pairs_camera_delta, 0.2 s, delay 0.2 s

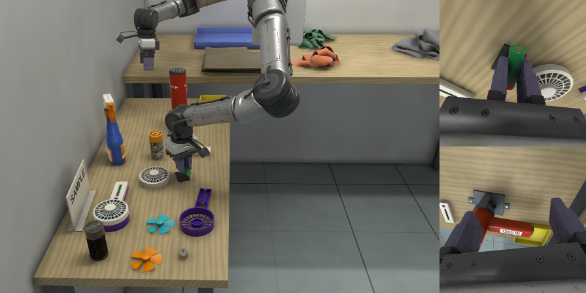R -289 -329 1695, -6 90 43, -28 -42 86, 94. L -118 64 1399, 1 86 52, -81 31 -49, 16. Base. Camera 830, -1 -86 -51

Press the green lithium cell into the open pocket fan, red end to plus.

R: position x=+0 y=+0 z=+0 | L: position x=+16 y=+6 z=-25 rotation rx=-0.3 ry=-27.5 rz=-16.3 grip=-16 | base forward=+0 left=+0 turn_left=+0.0
